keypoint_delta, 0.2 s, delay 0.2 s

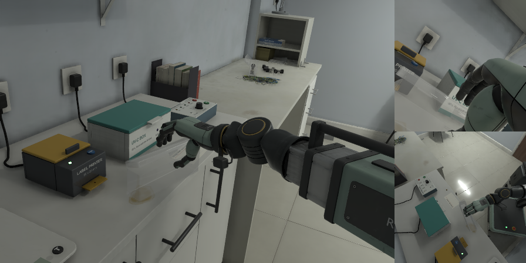R -33 362 703, -47 81 35, -65 -59 48, 48, tips 15 16 125, 21 79 125, 4 79 125, -12 80 122. Camera 449, 3 39 92, 100 -9 0

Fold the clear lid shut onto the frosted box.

R500500500513513490486487510t500489500i500510500m500511500r500510500
